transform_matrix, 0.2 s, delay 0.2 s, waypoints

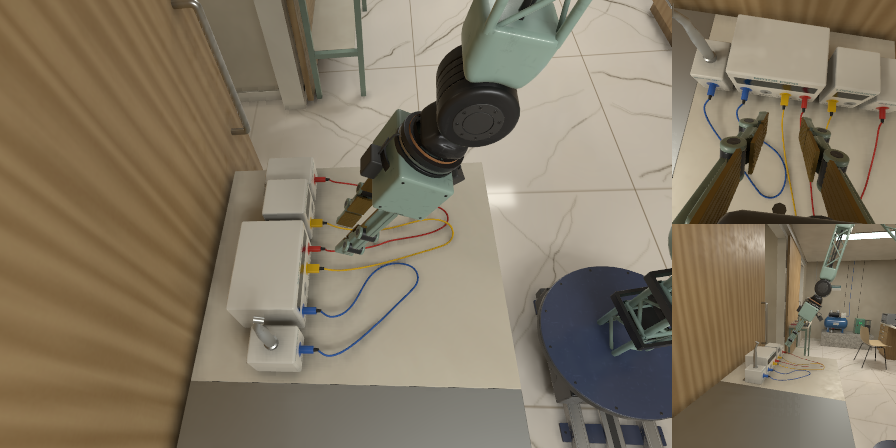R 807 -86 188, 48 -8 -87, -17 -99 0, 46. Base. Camera 806 285 818, 3 -53 -85, -99 13 -11
matrix: 0.861 -0.170 0.480 0.807 -0.148 -0.985 -0.083 -0.086 0.487 0.000 -0.873 0.188; gripper: 0.046
base: 0.000 0.000 0.000

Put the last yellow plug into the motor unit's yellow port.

matrix: 0.866 -0.170 0.470 0.790 -0.150 -0.985 -0.081 -0.083 0.477 -0.001 -0.879 0.206
